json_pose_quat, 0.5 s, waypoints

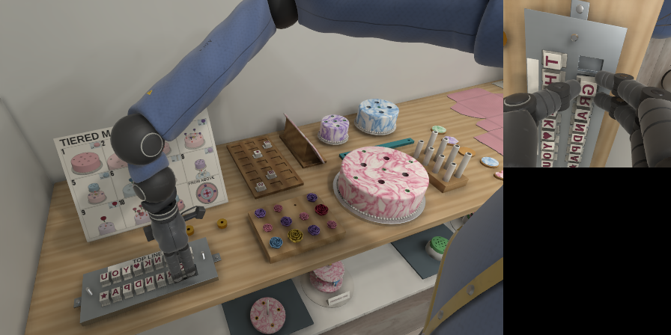R 652 25 907, -2 1 -100, -87 49 2, 16, tips 0 -19 176, 15 19 178, -15 20 178. Camera 244 271 1563, 46 -62 -64, -82 -57 -3
{"arm": {"position": [0.652, 0.025, 0.907], "rotation": [0.005, 0.504, -0.864, -0.011], "gripper": 0.016, "thumb": [0.000, -0.019, 0.176], "index": [0.015, 0.019, 0.178], "middle": [-0.015, 0.020, 0.178]}}

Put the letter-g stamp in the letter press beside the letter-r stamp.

{"arm": {"position": [0.653, 0.026, 0.902], "rotation": [0.007, 0.485, -0.874, -0.017], "gripper": 0.002, "thumb": [0.000, -0.015, 0.175], "index": [0.015, 0.014, 0.177], "middle": [-0.015, 0.017, 0.177]}}
